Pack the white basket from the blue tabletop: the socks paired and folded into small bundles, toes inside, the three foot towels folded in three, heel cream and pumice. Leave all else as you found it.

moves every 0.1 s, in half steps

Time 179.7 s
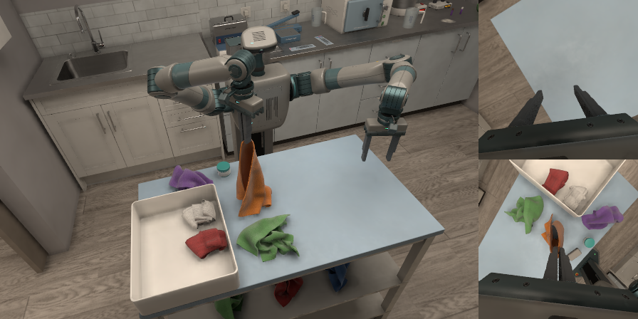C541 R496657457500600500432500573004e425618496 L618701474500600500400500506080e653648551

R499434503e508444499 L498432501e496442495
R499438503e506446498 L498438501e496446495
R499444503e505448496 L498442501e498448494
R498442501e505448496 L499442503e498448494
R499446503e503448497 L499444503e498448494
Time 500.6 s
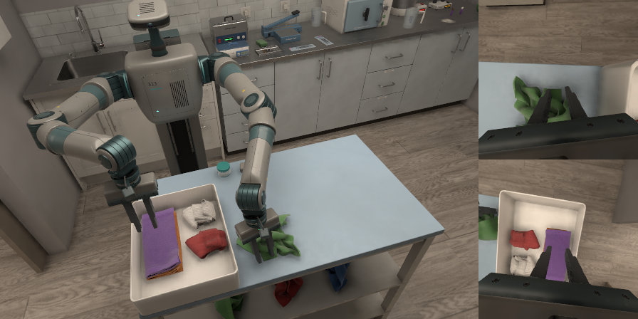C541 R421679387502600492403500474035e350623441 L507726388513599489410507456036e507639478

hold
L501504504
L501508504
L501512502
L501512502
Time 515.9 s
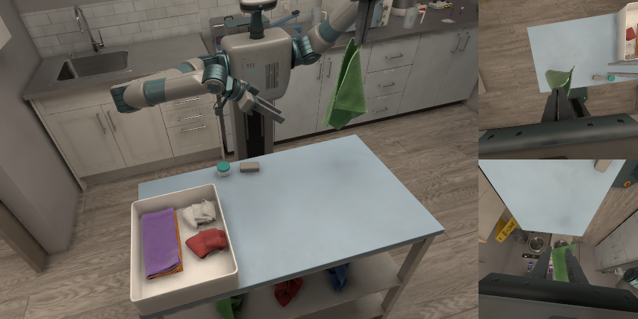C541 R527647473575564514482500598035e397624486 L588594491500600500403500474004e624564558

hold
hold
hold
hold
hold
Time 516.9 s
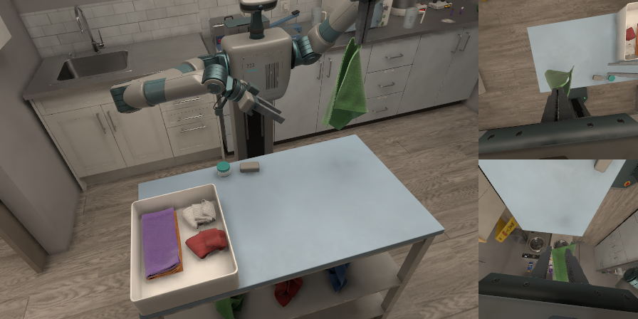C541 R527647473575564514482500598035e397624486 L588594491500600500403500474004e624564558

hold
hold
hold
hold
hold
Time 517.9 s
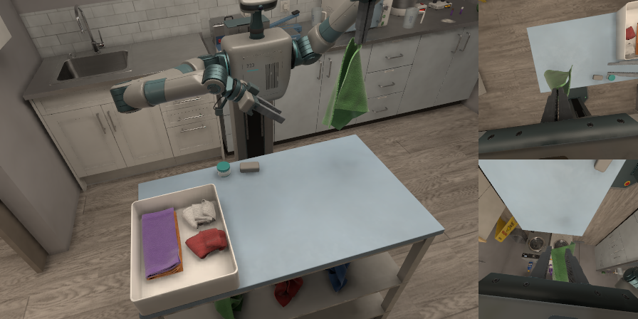C541 R527647474576564514482500598035e397624486 L588594491500600500403500476004e624564558

R509506516503492495500 L501498504500526500500
R512506517503492495500 L501498502500528500500e497500497
R516506518502492493500 L499498503500528500500e492492503
R517504520504492492500 L499498504500528500500
R519504519504492492500 L499498504500528500500
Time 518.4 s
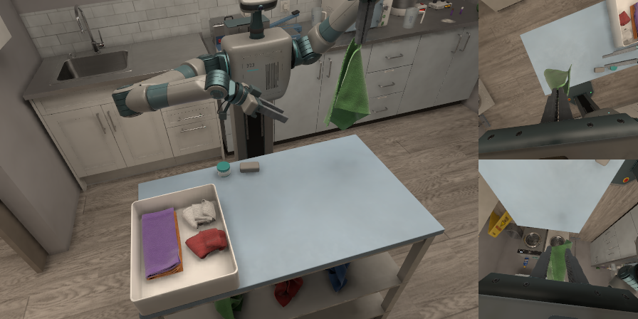C541 R530649477578560520476499597035e397627485 L588594491500600500400500495004e624564559

R519506519504492494503 L501500504500530500500
R523506518503492495500 L503500501500530500500
R523508520503492495500 L501500502500528500500
R526506521502492493500 L499498504500528500500e498504494
R525504523504492492500 L499498504500528500500e492496501
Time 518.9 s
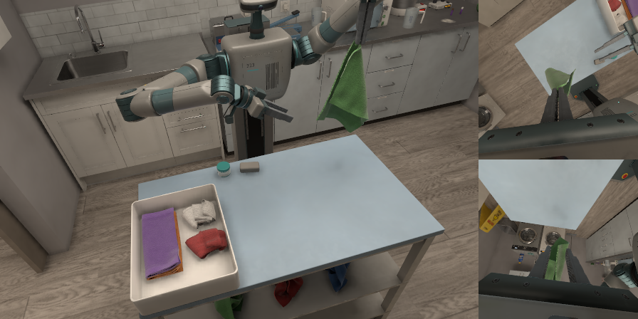C541 R535650480579556525471498596038e400631482 L588594491500600500401500516004e625565557

R527504523504492492500 L499496504500528500500e489490506
R528504522504492492500 L501496504500528500500
R533506523504492494500 L501498502500528500500
R535506524504492494500 L501500502500528500500
R537506523503492495500 L501500502500528500500
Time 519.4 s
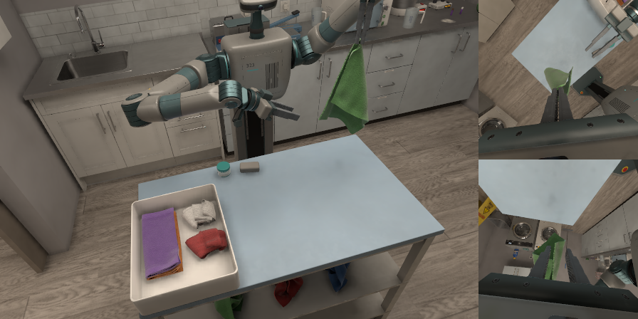C541 R541652484580552532465496594038e405634479 L588594490500600500406500535004e624565558

R540506525502492493500 L501498504500526500500
R542506526504492492500 L499498504498526501500e499504496
R545506527504492492500 L499498504500526500500e494496502
R547504527504492494500 L499498504500528500500e489490506
R549504526503492495500 L499498504500528500500
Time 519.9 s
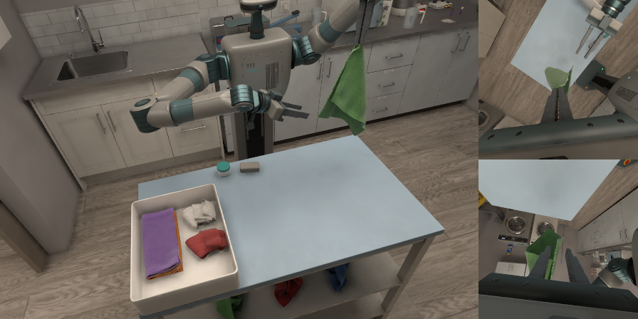C541 R550653489580547538459496591038e413638476 L588594491500600500415500553004e624564558

R549506528504494494500 L501498502500528500500
R549506528502494493500 L501498502500526500500
R537504521503496495500e536508488 L501498502500518500500
hold
hold
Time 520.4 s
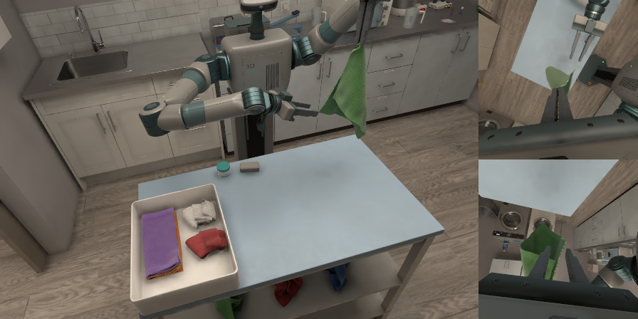C541 R558654493580544541456495590038e420640473 L589594490500600500423499564004e624565558

hold
hold
hold
hold
hold
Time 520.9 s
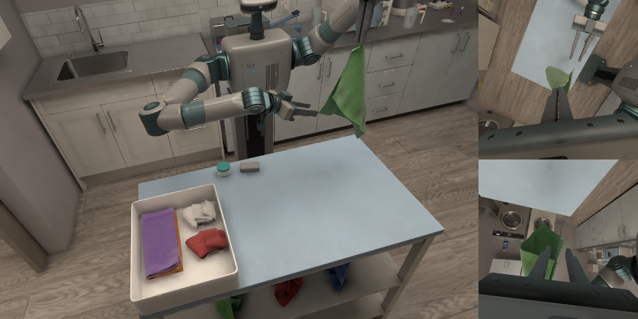C541 R558654493580544541456495590038e421639473 L588594491500600500423500564004e624565558

hold
hold
hold
hold
hold
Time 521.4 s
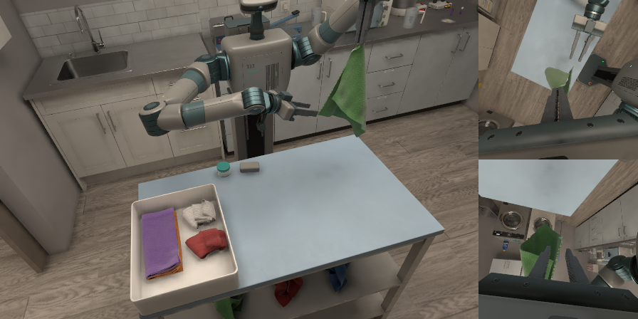C541 R558654493580544541456495590038e421640473 L588594491500600500423500564004e624565558

hold
hold
hold
hold
hold
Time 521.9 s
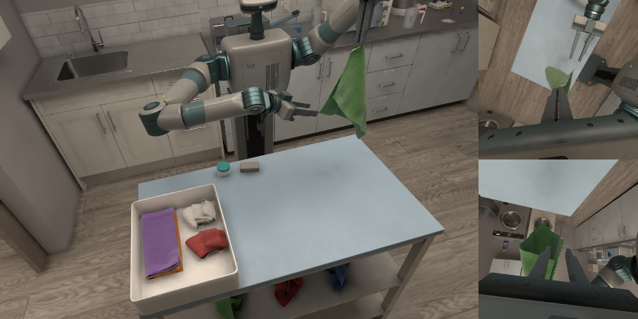C541 R558654493580544541456495590038e420640473 L588594491500600500423500564004e624565558

hold
hold
hold
hold
hold
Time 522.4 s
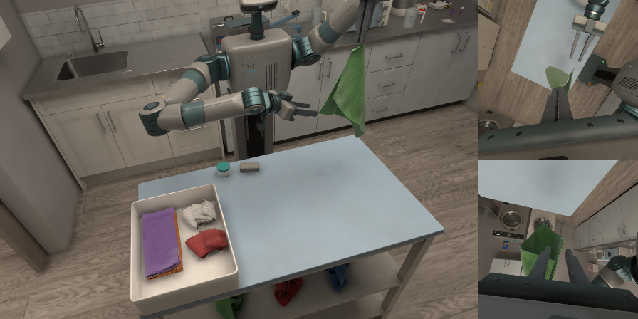C541 R558654493580544541456495590038e420640473 L588594491500600500423500564004e624565558

hold
hold
hold
hold
hold
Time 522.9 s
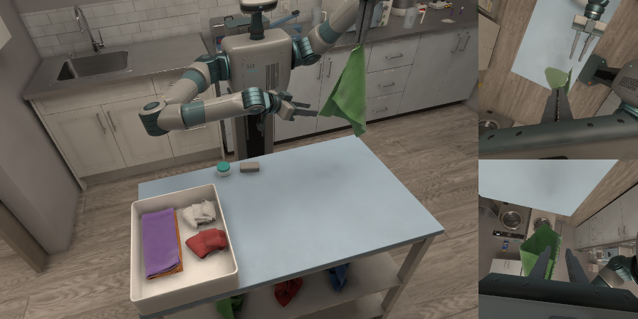C541 R558654493580544541456495590038e420640473 L588594491500600500423500564004e624565558

hold
hold
hold
hold
hold
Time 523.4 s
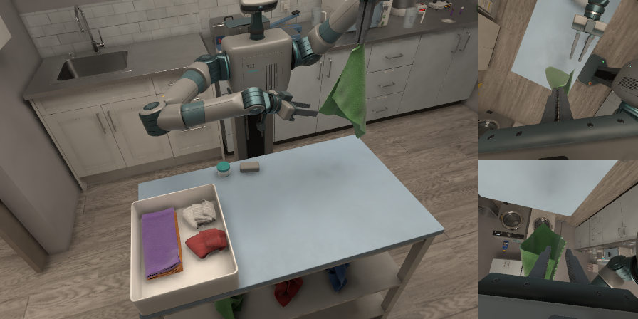C541 R558654493580544541456495590038e420640473 L588594491500600500423500564004e624565558

hold
hold
hold
hold
hold
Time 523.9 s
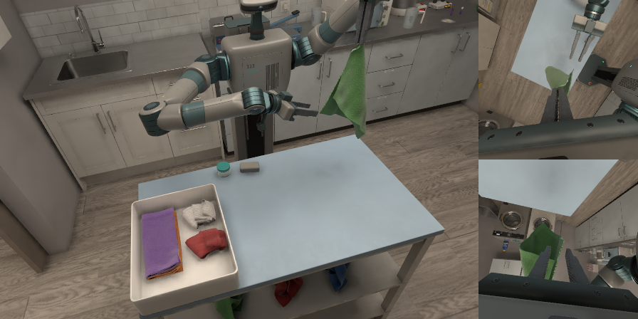C541 R558654493580544541456495590038e420640473 L588594491500600500423500564004e624565558

hold
hold
hold
hold
hold
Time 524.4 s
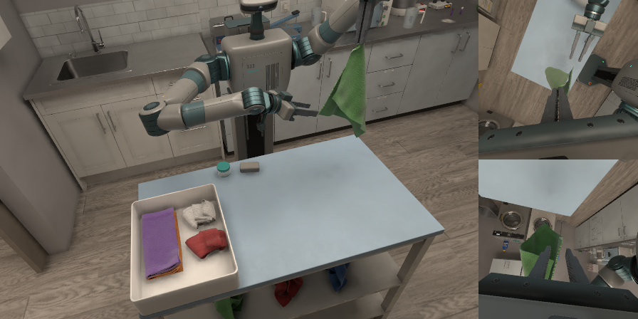C541 R558654493580544541456495590038e420640473 L588594491500600500423500564004e624565558

hold
hold
hold
hold
hold
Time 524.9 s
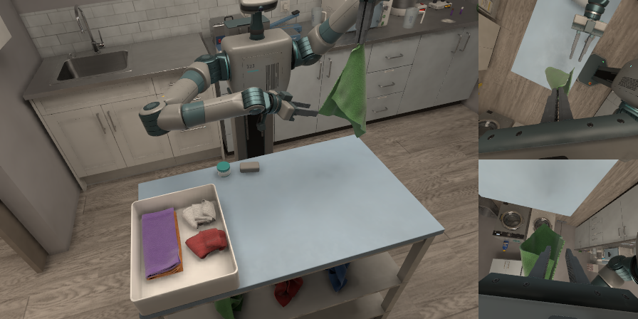C541 R558654493580544541456495590038e420640473 L588594491500600500423500564004e624565558

hold
hold
hold
hold
hold
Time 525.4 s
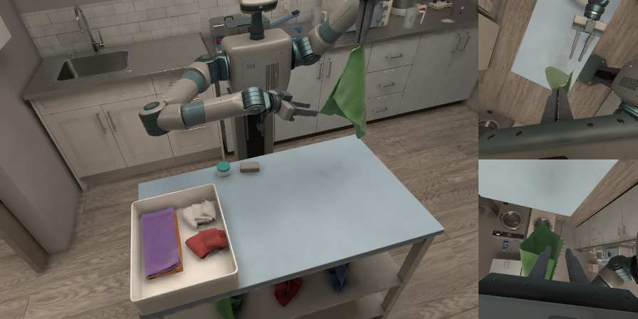C541 R558654493580544541456495590038e420640473 L588594491500600500423500564004e624565558

hold
hold
hold
hold
hold
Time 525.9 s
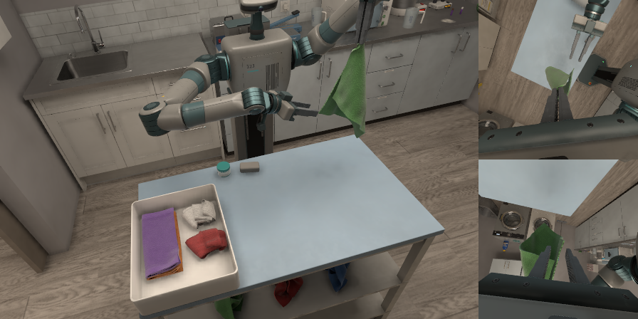C541 R558654493580544541456495590038e420640473 L588594491500600500423500564004e624565558

hold
hold
hold
hold
hold
hold
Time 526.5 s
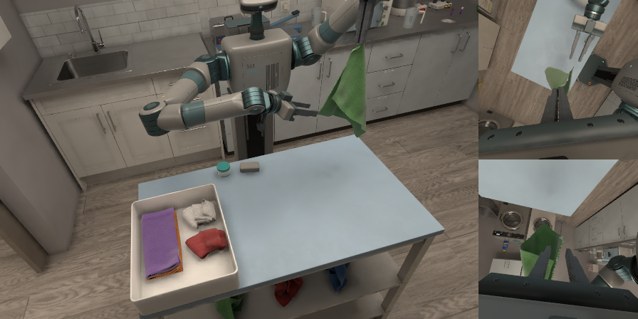C541 R558654493580544541456495590038e420640473 L588594491500600500423500564004e624565558

hold
hold
hold
hold
hold
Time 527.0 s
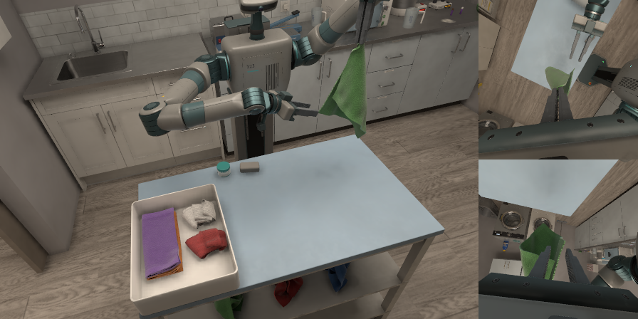C541 R558654493580544541456495590038e420640473 L588594491500600500423500564004e624565558

hold
hold
hold
hold
hold
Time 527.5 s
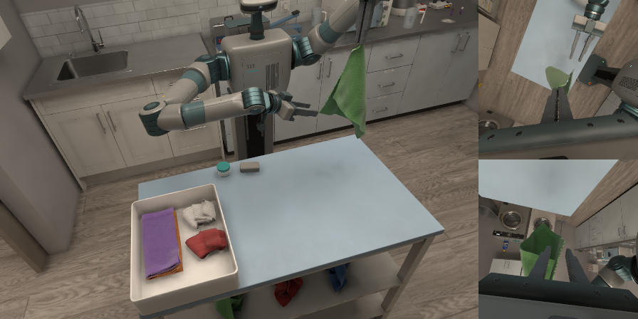C541 R558654493580544541456495590038e420640473 L588594491500600500423500564004e624565558

hold
hold
hold
hold
hold
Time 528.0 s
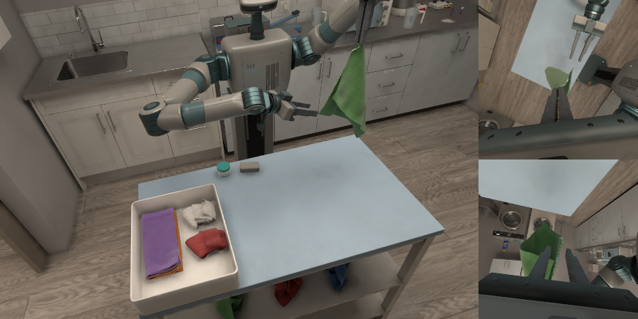C541 R558654493580544541456495590038e420640473 L588594491500600500423500564004e624565558

hold
hold
hold
hold
hold
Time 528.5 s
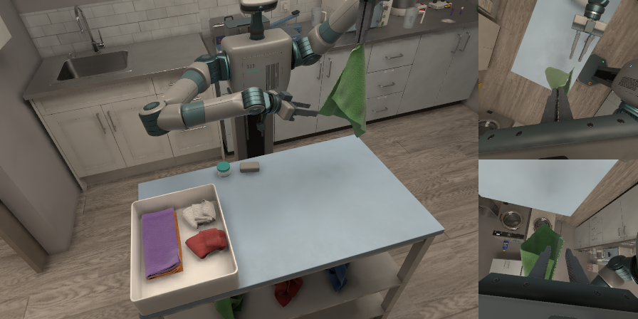C541 R558654493580544541456495590038e420640473 L588594491500600500423500564004e624565558

hold
hold
hold
hold
hold
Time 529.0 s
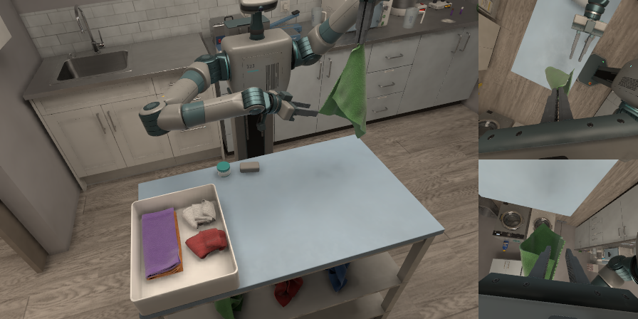C541 R558654493580544541456495590038e420640473 L588594491500600500423500564004e624565558

hold
hold
hold
R503504516
R508508531500498500503
R513514540
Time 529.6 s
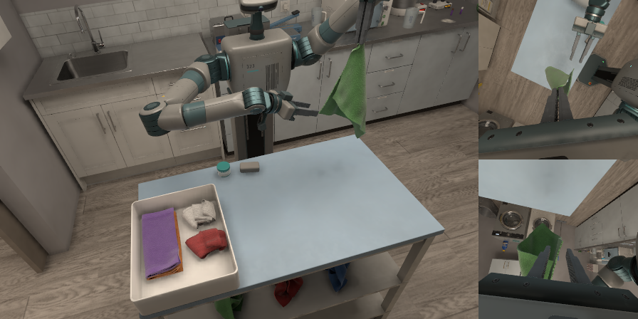C541 R558655495580544542456495590041e421639472 L588594491500600500423500564004e624565558

R520516540
R527518535
R536522532
R544524530
R547524528499500498497
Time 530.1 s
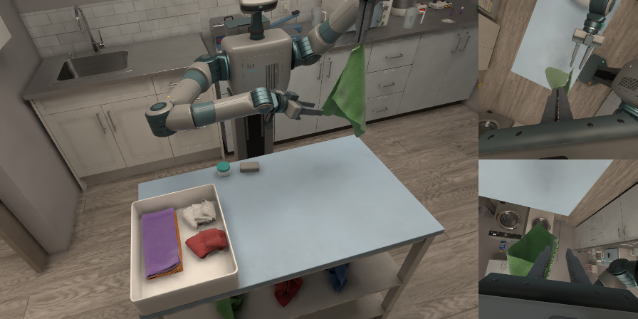C541 R565660502579544542455495589040e426639471 L588594491500600500423500564004e624565558

R544522523
R534516518
R521510512
hold
R501500504
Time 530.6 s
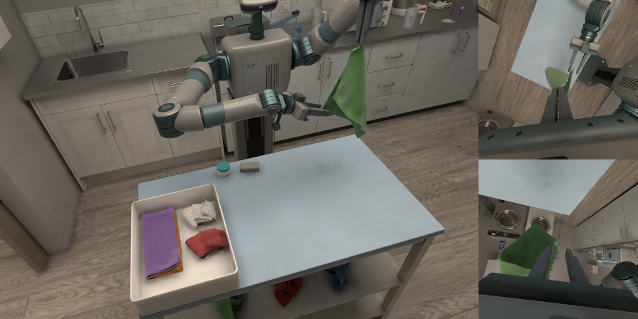C541 R571663504580543542455496589038e433640469 L588594491500600500423500564004e624565558

R499498503498500501487
hold
hold
hold
R499498503500500500488
